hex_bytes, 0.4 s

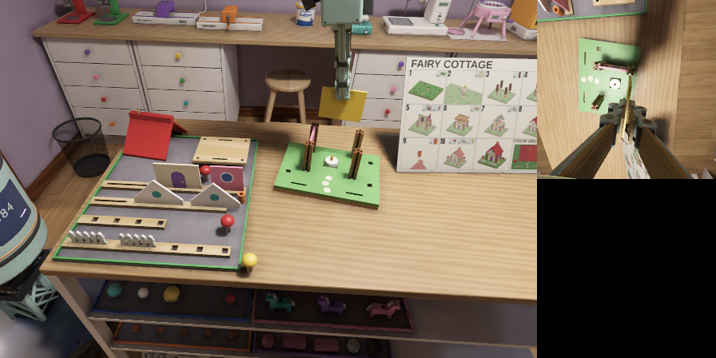R 189 360 751, 15 99 -4, 25 0 97, 4. Camera 578, 1 66 75, 100 -2 0

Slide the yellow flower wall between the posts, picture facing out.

84A8058F87F178A7E7FFE
